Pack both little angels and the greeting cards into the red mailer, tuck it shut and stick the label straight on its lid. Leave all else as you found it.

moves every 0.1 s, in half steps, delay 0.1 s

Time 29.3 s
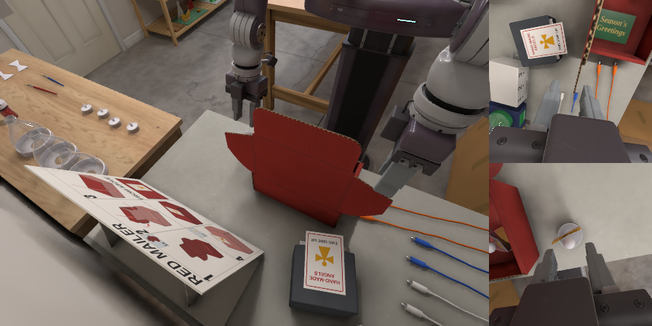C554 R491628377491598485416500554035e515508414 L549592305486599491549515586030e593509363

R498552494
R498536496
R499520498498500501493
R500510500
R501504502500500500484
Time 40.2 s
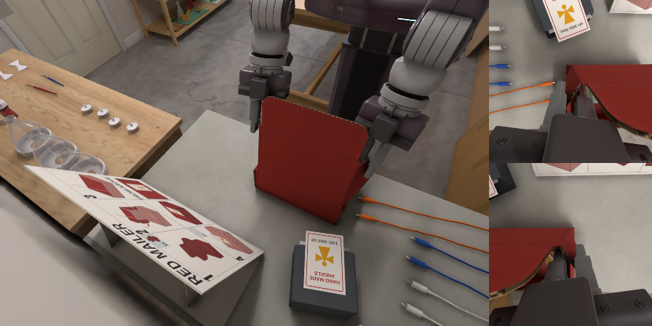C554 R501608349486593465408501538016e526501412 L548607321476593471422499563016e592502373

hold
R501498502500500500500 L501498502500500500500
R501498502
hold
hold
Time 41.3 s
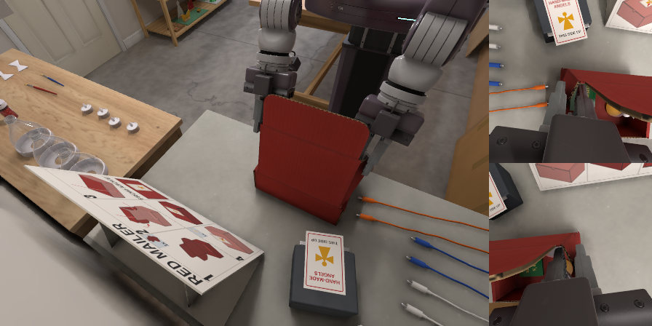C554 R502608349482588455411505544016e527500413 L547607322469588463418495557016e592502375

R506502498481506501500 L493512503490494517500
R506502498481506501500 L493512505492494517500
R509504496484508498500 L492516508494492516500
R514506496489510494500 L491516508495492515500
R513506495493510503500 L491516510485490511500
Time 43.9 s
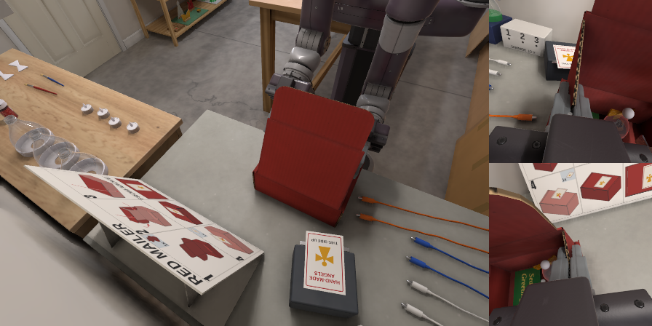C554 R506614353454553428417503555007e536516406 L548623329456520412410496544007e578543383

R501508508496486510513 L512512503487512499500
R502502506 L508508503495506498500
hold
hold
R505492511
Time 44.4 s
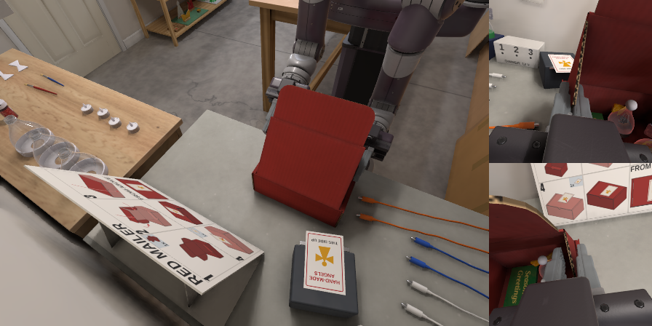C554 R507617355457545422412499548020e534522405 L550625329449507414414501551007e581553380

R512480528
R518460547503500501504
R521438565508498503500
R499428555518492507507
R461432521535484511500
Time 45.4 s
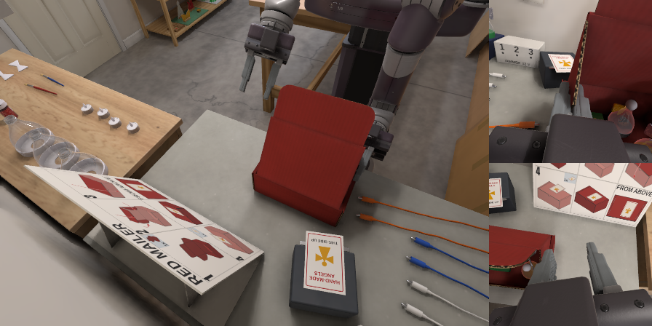C554 R497592364466570437406473521044e529489427 L550625329449507414414501551007e581553380

R497478482526476504500
R503488486523482499500
R503490488523486499500
R502490490523488499500
R506492489521486498505
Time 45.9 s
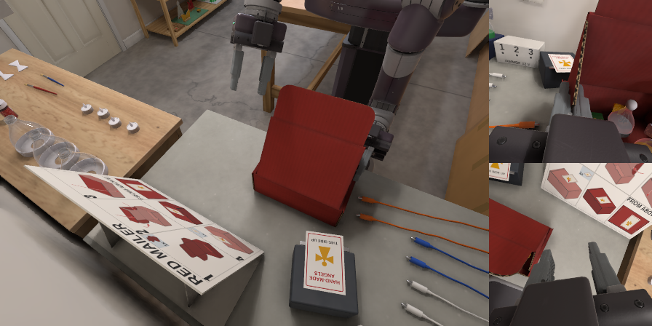C554 R495587358476583450406467491049e529485428 L550625329449507414414501551007e581553380

R512488477519474503500
R519482464515462511505
R531480454518454512500
R543484452523452508500
R565490453522450506500
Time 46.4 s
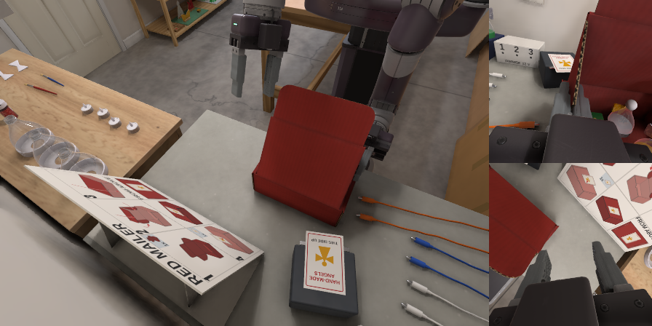C554 R499583350483590461415467460059e530487423 L550625329449507414414501551007e581553380

R585498453518450506500
R599502456512454503500
R604508463510460502500
R592508470505468502500
R569506477503476501500
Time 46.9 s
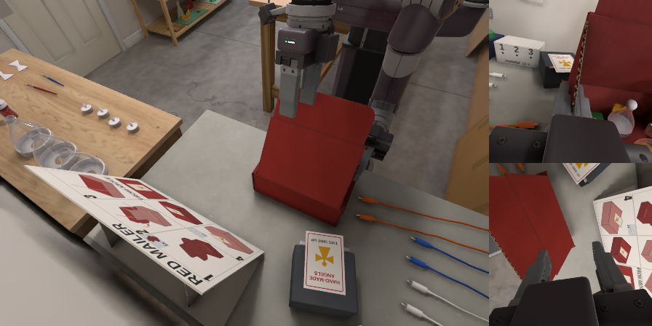C554 R521583338493596471442473423059e537492413 L550625329449507414414501551007e581553380

R540502487502486499500
R516500496499494498500
hold
hold
hold
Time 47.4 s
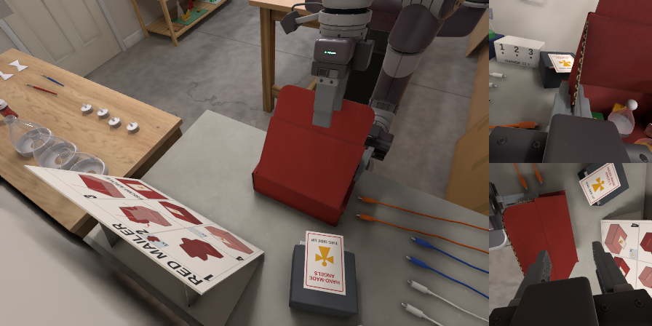C554 R530584335497596472452474416059e541494411 L550625329449507414414501551007e581553380

hold
hold
R498498501
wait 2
R520516522500498500500
R537532541500496500500
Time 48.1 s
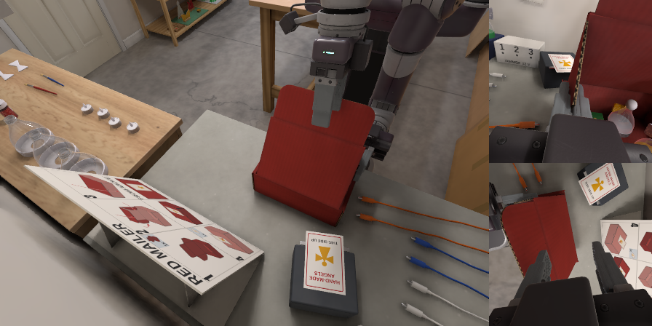C554 R530584335497596472452474416059e541494411 L550625329449507414414501551007e581553380

R536534539
R527534528
R518540523
R512546519
R505552513
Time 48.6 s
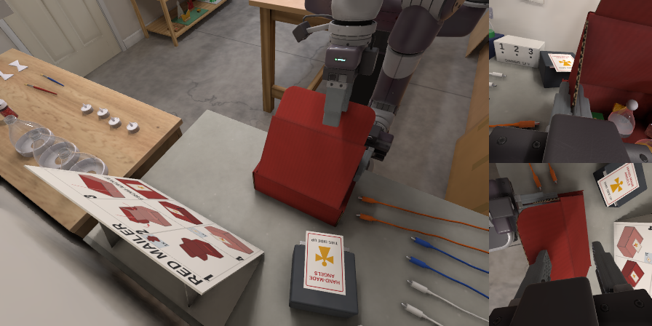C554 R537593343497596472454474415059e544493412 L551625329449507414414501551007e581553380

R497552503
R484552498
R474548494
R466542491498500501500
R464536487496498502491
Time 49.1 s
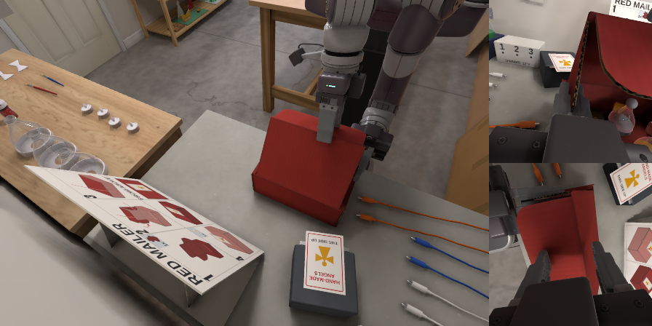C554 R536606344498596472453475415059e542500407 L550625329449508414414501551007e581553380

R468530485493498503500
R476524484491500504478
R481520482490500502500
R486514478490498502470
R489506479492498501500
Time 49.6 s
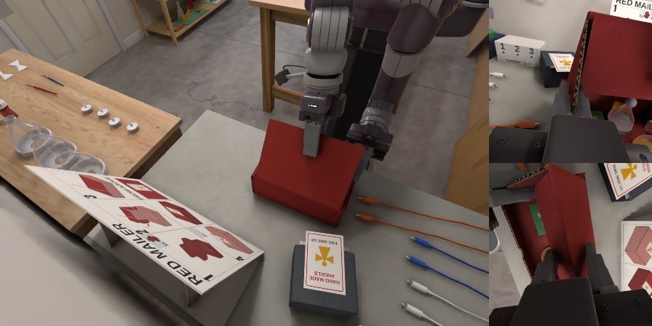C554 R529614340497595468454470416037e538506403 L550625329450508414414502551007e581552380

R491502484494500502491 L502500504501502502511
R493500490
R498500494498500501500
hold
L502498504
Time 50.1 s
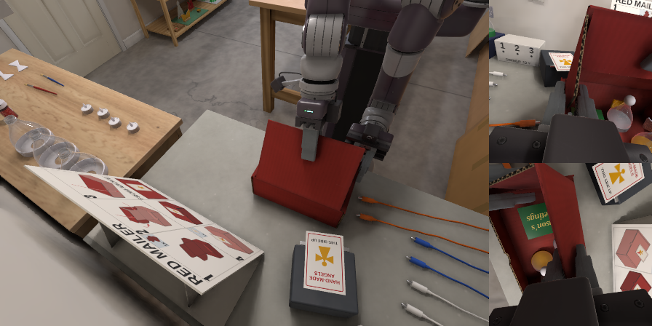C554 R527614336496593463456465417017e537508402 L551625329449508414414501551018e581553380

L512496519
L523494538502500499500
L530494561507506495500
L535496578512512493500
L529498574517518489500
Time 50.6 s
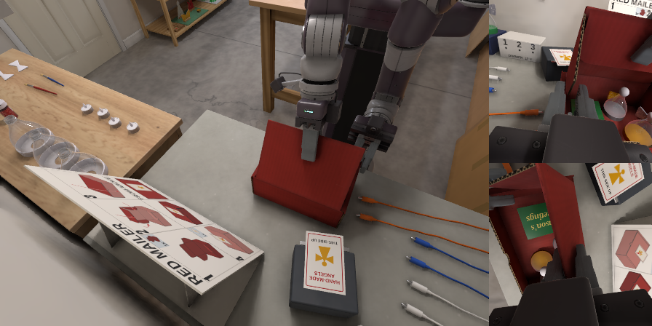C554 R527615336496593463456465417017e537508402 L555625337448512416415501553018e581550383

L516504563521522487500
L500520550520526485500
R500504504502502499503 L486536543516530487500
R500506511 L473550533513532490500
R500510520506502498511 L464556524509530492500
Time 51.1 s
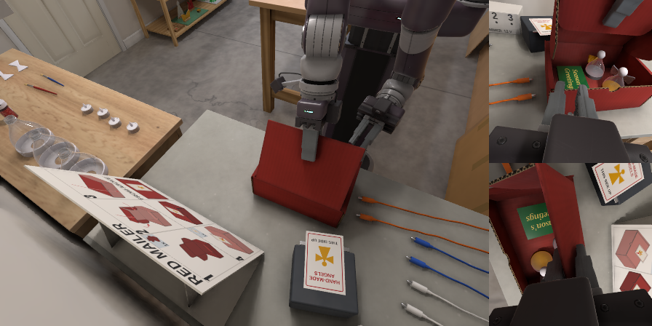C554 R527615336496593463455465417017e537508402 L558629353434532431428501569018e583545383

R504512524512502497500 L463546509505522496500
R508512529518502497510 L467530499
R513514531523502497500 L481514497501504497500
R515512531527502497510 L494504500
R516510528527502497500
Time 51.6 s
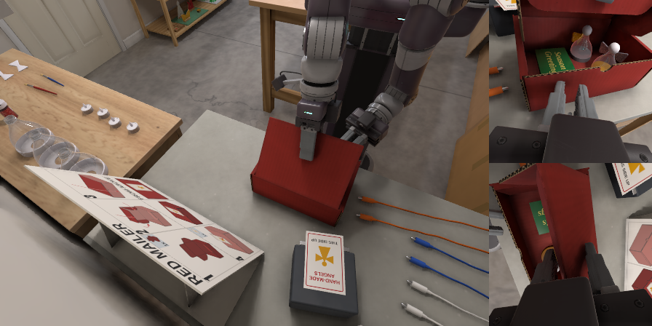C554 R528618341497596474454475415040e538509402 L550640355426537443439500579018e584551380

R514508522526502495506
R511506515520500496500
R508504509514500498500
R505500507508500499500
R504500505
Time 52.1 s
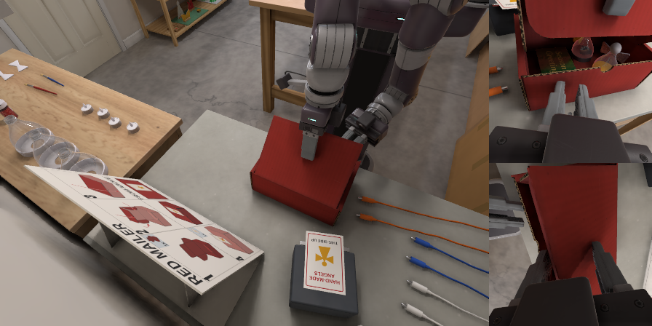C554 R530619346498600493452493412058e539512399 L550640355426538444439500579018e584551380

hold
hold
R502504506498500501500
R505508507493500503500
R506514508488500507500
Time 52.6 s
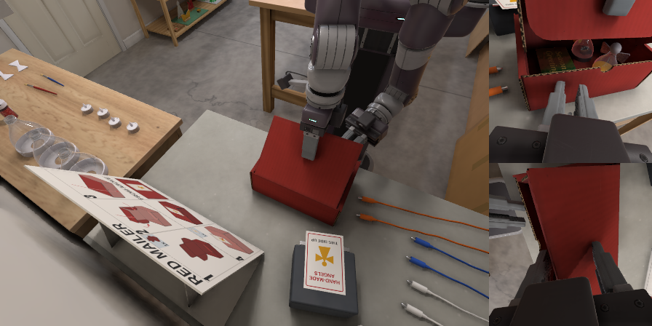C554 R531619346498600493452493413058e539512399 L550640355426538444439500580018e584551380

R505518511484500509500
R505520511481500510500
R502520510481500512500
R501518508483500511500
R505516507484500509500
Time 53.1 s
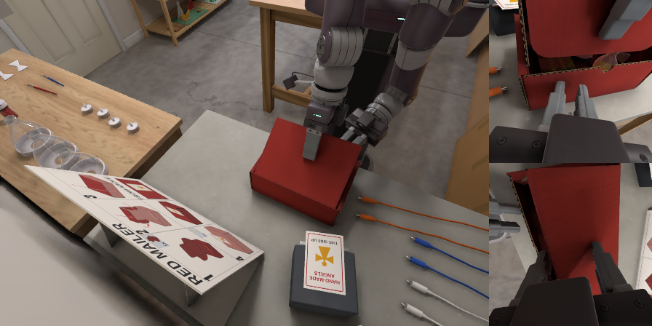C554 R532624348489597478453475415058e542511401 L550640355426538444439500580018e584551380

R507512506489500505500
R505508507493498503500
hold
hold
R502502504
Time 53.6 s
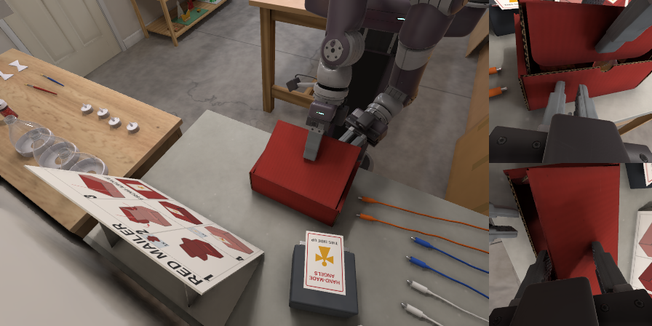C554 R532627349485594468455465418058e544514405 L550640355426538444440500580018e584551380

hold
R502502506499500498504
R502504514495498489500
R503506523493496479518
R504508524499498481500
R505508517503502492500
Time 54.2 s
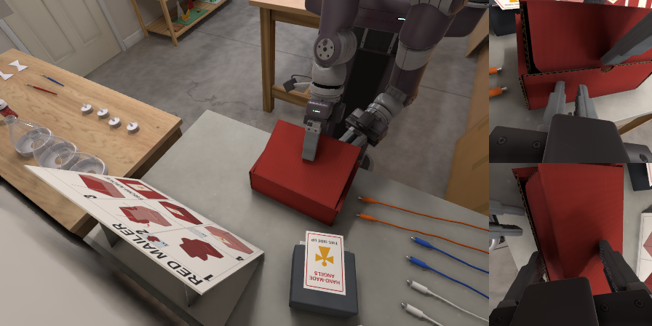C554 R533628351492593465454466418081e542513406 L550640355426538444440500580018e584551380

R505508513506502498500
hold
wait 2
R502502506
hold
R502504506502500499506
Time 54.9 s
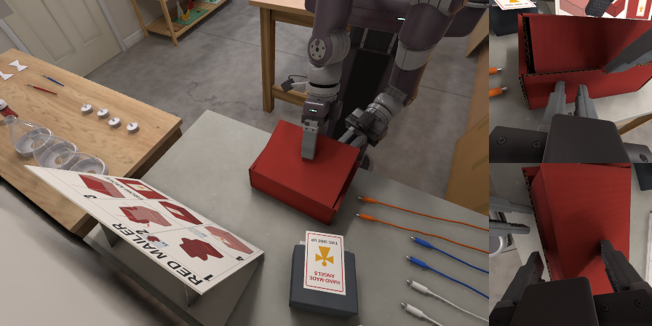C554 R533628353496594467452469418081e540512403 L550640355426538444439500580018e584551380

R504508509508500499500
R507514510512500497500e499506477 L503498501
R507522512516502497500e501514482 L514494498494502496500
R508524514517502495500e499522487 L533486495485504491500
R509522511516500496500e499522487 L551480487473508483500
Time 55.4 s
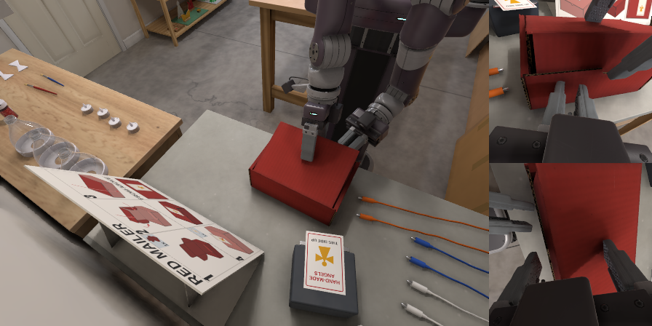C554 R533631354495596474451475416087e540512399 L551639354426537443440502580018e584550379

R508520508514500498500e500522489 L567474478461510475504
R506516504512500497500e502522488 L566474470454512469500
R503514503507500497500e497516493 L554478464452512468500
R501510502e498512494 L543482458450512469500
R501506502e498508496 L533484454450512469504
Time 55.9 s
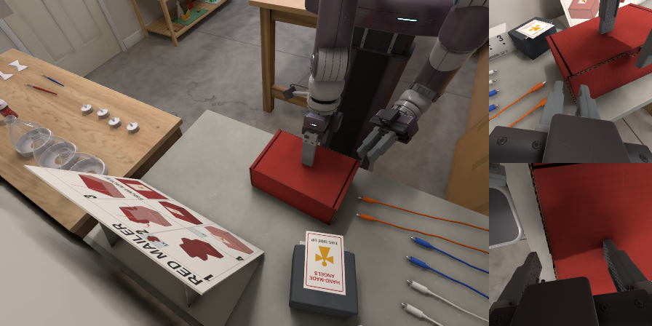C554 R535636355498599484450485414087e540517397 L566633348429534438453543577022e598548370

R495506504e497506497 L516486445452512468500
R491504508502500499500e494504500 L499486437452512468500
R482504514 L479488429452512468500
R475504517 L463492422452510468505
R472504521 L450494417454510469500
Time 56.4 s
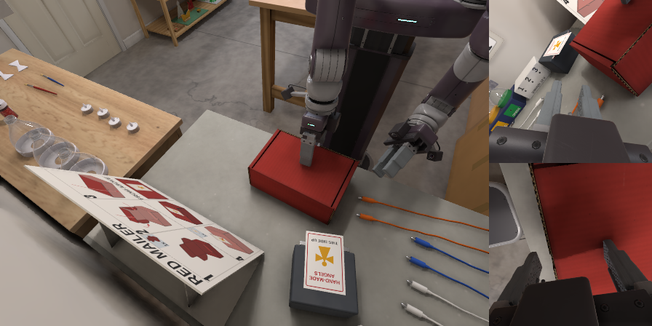C554 R533636356497599484451485414087e539517397 L569630331430524433480583551026e607548364

R472504521 L443498416460510471500
R477504516 L437504422472506479500
R484504513 L434508432482504488504
R491504510 L449508450491502493500
L466506471
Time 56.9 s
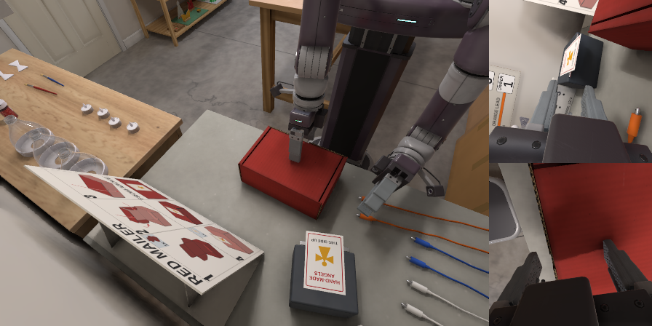C554 R527636359498599484451485414087e535516399 L553631309429516431501598522035e601554362

L483502490
hold
hold
hold
hold
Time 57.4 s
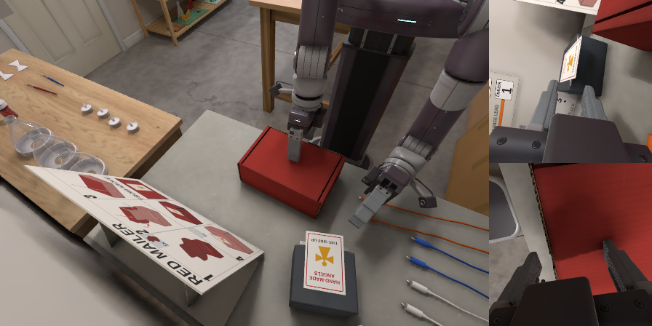C554 R527636359498599484451485414087e534516399 L548632305429517431503598521035e599556362

hold
L498498501499500498500
hold
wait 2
R498490505 L487500501
R497474503502502499483 L475504498500500500495
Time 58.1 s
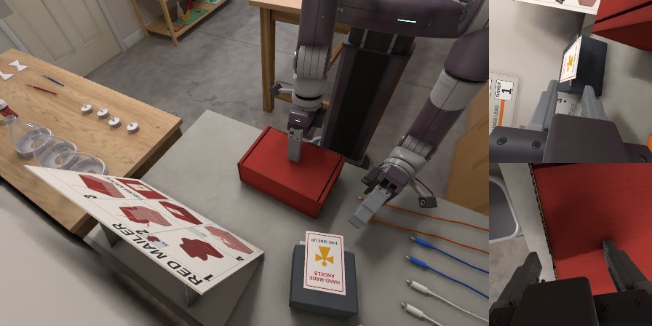C554 R527636360498599484451485414087e534516399 L548632305429517431504598520035e599556362

R487452486 L460506489
R478442468500502500465 L453508481500500500494
R467448447498502501500 L455508476
R459462435497502499470 L464508476
R458470431496504500500 L475504482
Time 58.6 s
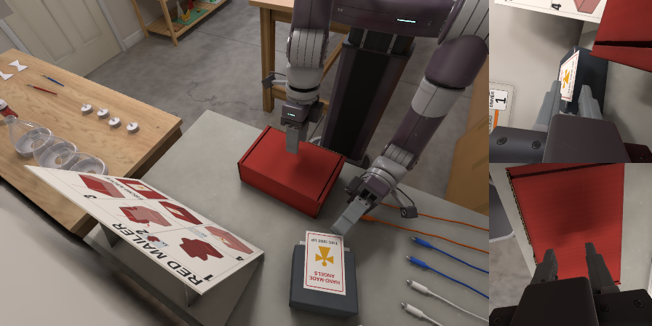C554 R521624351497599484450485415026e533511401 L537634300429517431503598520027e594561363

R459472435496504502488 L486502488500500500487
R468476450496502502500
R480484467 L501498502500500500486
R490492487
hold
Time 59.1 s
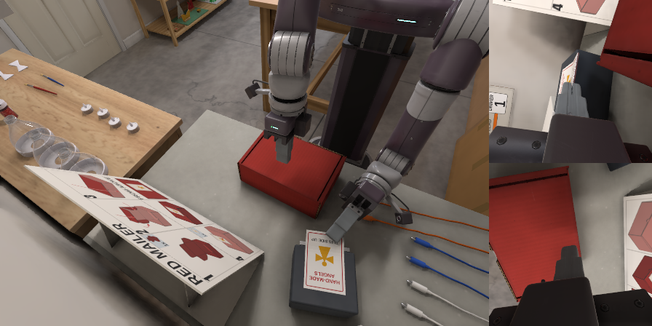C554 R513619337497598482448483416000e529516399 L534634297429516431503598519000e592563363

R500500500
hold
hold
hold
L501494508500500500500
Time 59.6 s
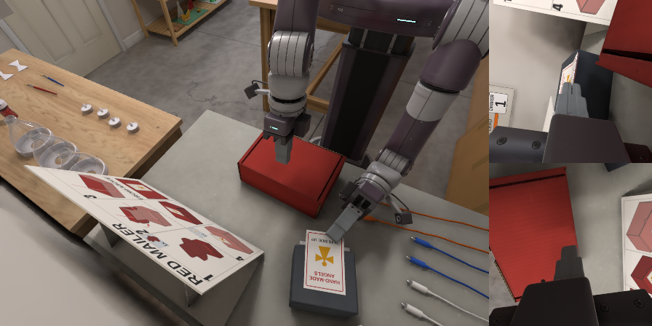C554 R512619337497598481448483416000e529516398 L534634297429515431503598519000e592564363

L504478514496500500500
L507456527492504501500
L516442543490508502500
L529448564492518501500
L541464581494526502500
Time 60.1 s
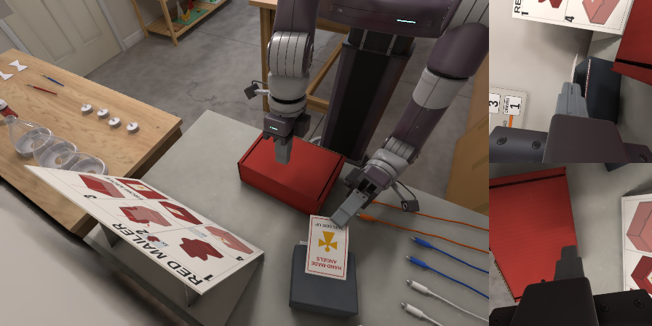C554 R512619337497598482448483416000e529516399 L537625304426511433503599513000e593556364

L548472588497530503500
L548474593497532503500
L538476599497532503500
L519478603498530501500
L486484599498524501500
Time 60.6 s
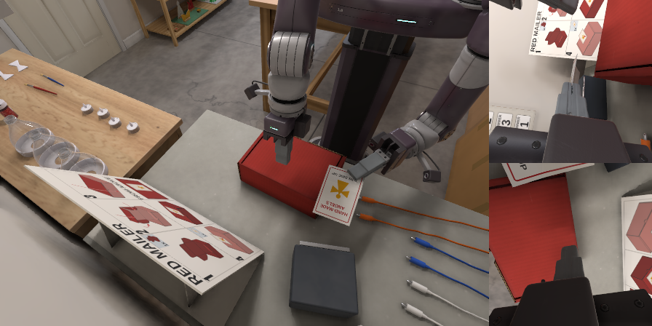C554 R512619337497598482448483416000e529516398 L548619328412509454505599510000e603546363

L455492593499516503500
L432498581499510503500
L421502570
L423504563
L429502558
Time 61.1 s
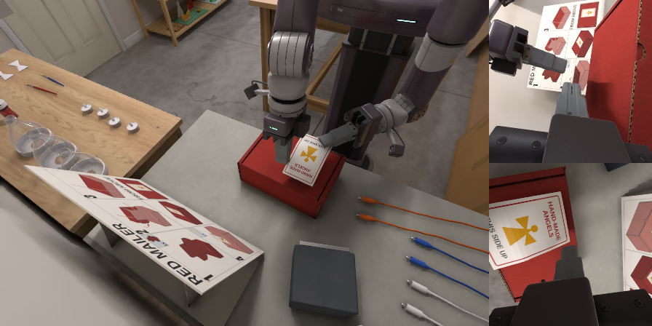C554 R512619337497598482448483416000e529516398 L533618350407508463506599509000e592545373

L450500545
L469500528
L487500514
hold
hold
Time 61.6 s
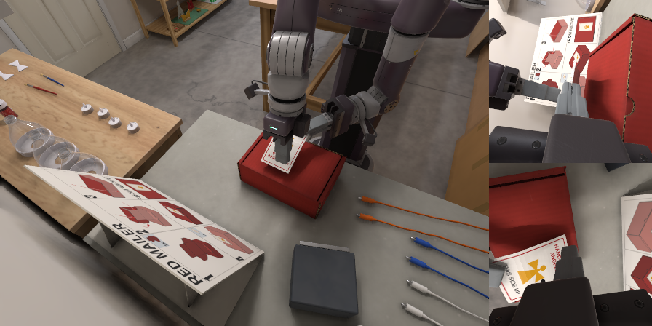C554 R512619337497598482448483416000e529516398 L523618358407508463505599509000e582546383

hold
hold
L501498502
hold
L503498501
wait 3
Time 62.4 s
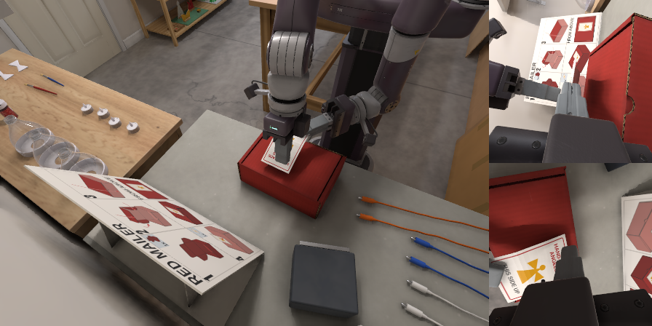C554 R512619337497598482448483416000e529516398 L523618358407508464505599509000e582546383

R498504505 L500504500
R495512509500502500500 L497512499
R492526512 L497520499500498500500
R489536515500502500500 L498526501
R489540515 L501528502
R492538512 L503524503
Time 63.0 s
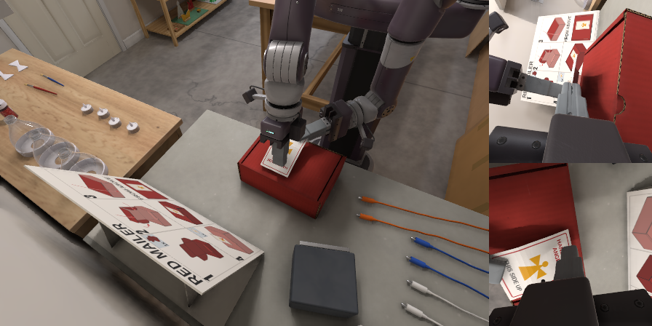C554 R511624339497598482447483417000e527519398 L522623357408508463505599509000e581550383

R495534509 L504518505
R500526504 L504514505
R501520502 L502508504
R503516501
R501508502
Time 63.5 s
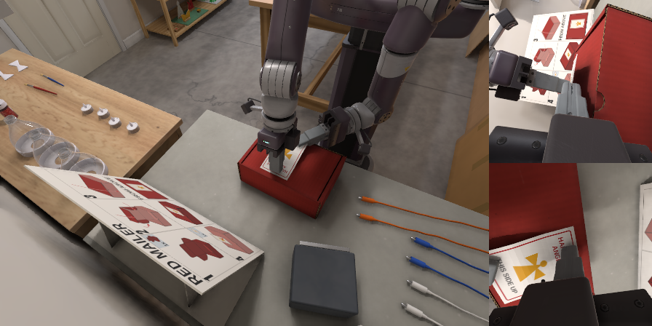C554 R509633341497598482447483417000e526525396 L523628358408508463505599509000e581555383

L503498501500500500510
hold
hold
hold
L501498502
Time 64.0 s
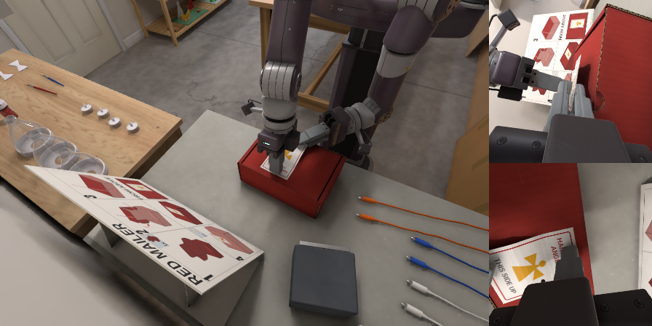C554 R509634341497598482447483417000e526525396 L523628358408508463505599509010e581555383

L508498509
L518500516
L532502530500498496500
L537504536500496494503
L529514542498490490500
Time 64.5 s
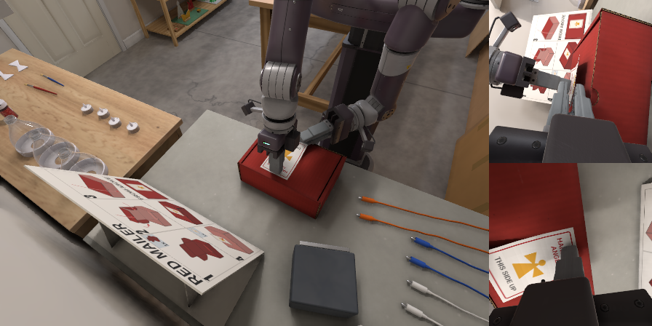C554 R509634341497598482447483417000e526525396 L527628361408510462507599509010e582554384

L517524541496484484495
L500538537499486483500
L487548525503490488500
L483550511507496491500
L482546499
